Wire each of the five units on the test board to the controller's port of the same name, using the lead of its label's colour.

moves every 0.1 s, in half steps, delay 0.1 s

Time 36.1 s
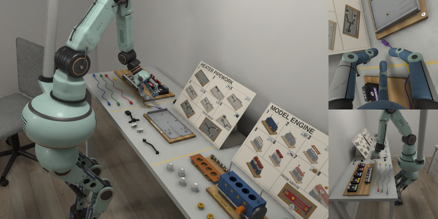C529 R503687615562574473433568530027t500479647i518511647m481511647e451557612

R500500500
hold
R505502498502498501500
R526516490503490511500
R546532480505482519500
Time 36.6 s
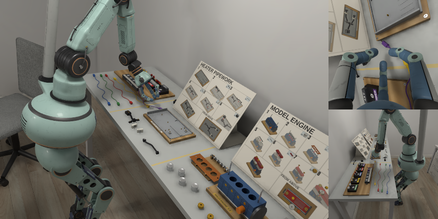C529 R504688615561575474431566529027t500479647i518511647m481511647e451557611

R550540477507482520500
R540542481507486516500
R524536490
R508528498501498503500t500505500i496497500m504498500
R502516501
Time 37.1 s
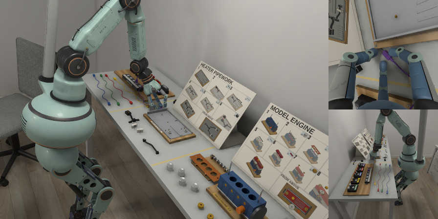C529 R514698611553583485420555523026t500479647i518511647m482511647e462561606

R502508501t500505500i496497500m505497500
Rt500505500i495498500m504497500
R500502500t500505500i495498500m504498500
Rt500505500i495498500m504498500
Rt500505500i500500499m501500500
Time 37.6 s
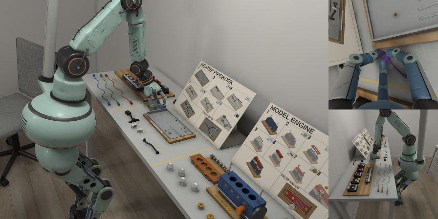C529 R514700611553583485420555523011t500488647i512506647m487507647e463563607

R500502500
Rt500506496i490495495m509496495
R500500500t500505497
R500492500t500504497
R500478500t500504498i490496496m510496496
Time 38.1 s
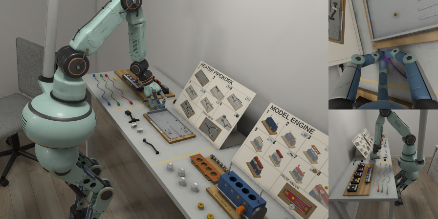C529 R514700611553583485420555523007t500491646i511505646m488506646e463563607

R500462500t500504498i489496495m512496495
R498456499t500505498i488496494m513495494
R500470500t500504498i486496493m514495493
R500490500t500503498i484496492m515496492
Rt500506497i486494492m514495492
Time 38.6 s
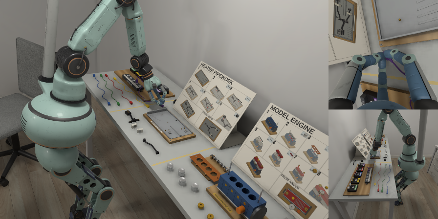C529 R514691611553583485420555523000t500495644i508504645m492504645e458557603

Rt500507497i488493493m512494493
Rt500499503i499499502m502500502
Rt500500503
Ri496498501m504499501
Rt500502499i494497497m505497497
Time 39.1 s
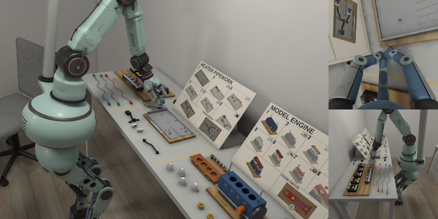C529 R514692611553583485420555523001t500495647i509505648m491505648e458557603

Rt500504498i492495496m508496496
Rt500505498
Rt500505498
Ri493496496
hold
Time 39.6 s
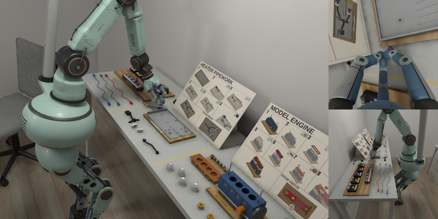C529 R514692611553583485420555523000t500495647i507504648m492504648e458557603

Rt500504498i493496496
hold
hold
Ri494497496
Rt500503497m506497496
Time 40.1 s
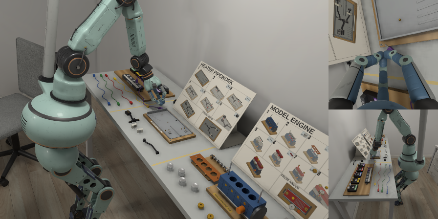C529 R514692611553583485420555523000t500495647i507505648m492504648e458557603

R496498502499504497500t500501498i496498497m505498497
R488494505497512494500t500493499i502501498m498502498
R483492506496520491500t500486500i509506499m491506499
R480492507496522491500t500484501i511507500m489507500
R480492507494520490500t500490501
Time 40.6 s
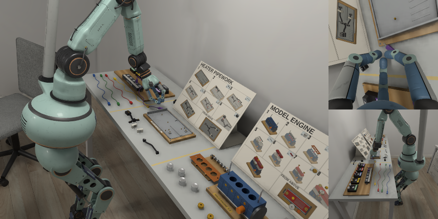C529 R510690612555580476427560532018t500482646i514509646m486509646e456557607

R482492508494520490500
R482492508496520491500i502501500
R483492506496520491500
R486494504495516493500t500501500i500499500m500499500
R492498502498508496500
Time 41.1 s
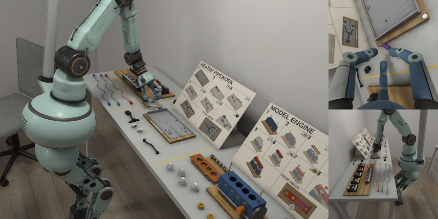C529 R506688613556574462439568541028t500478647i519511647m481511647e453559613

Rm501499500
hold
hold
R520516493500508500500
R537532484500516500500
R535538483500514500500
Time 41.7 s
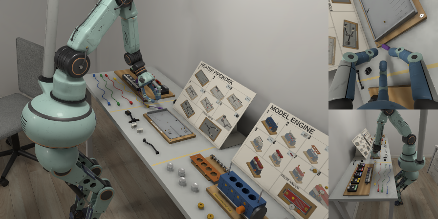C529 R507689613556573461441568543026t500479647i518511647m482510647e455561614

R525536484500508500500
R513528489
R507520495
R504510498
R501504498
